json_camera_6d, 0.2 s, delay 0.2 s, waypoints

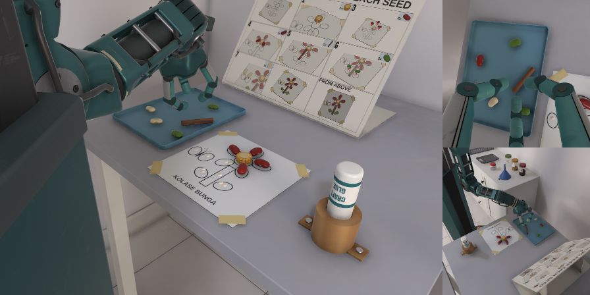R -64 -108 737, 11 54 84, 41 74 -53, 28, tips 0 -23 152, 20 11 152, -19 11 152. Base. Camera 366, 3 -85 -52
{"arm": {"position": [-0.064, -0.108, 0.737], "rotation": [0.905, -0.401, 0.141, 0.411, 0.742, -0.529], "gripper": 0.028, "thumb": [0.000, -0.023, 0.152], "index": [0.020, 0.011, 0.152], "middle": [-0.019, 0.011, 0.152]}, "base": [0.000, 0.000, 0.000]}

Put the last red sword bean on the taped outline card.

{"arm": {"position": [-0.118, -0.150, 0.819], "rotation": [0.976, -0.157, 0.152, 0.219, 0.701, -0.679], "gripper": 0.028, "thumb": [0.000, -0.023, 0.152], "index": [0.020, 0.012, 0.152], "middle": [-0.020, 0.011, 0.152]}, "base": [0.000, 0.000, 0.000]}
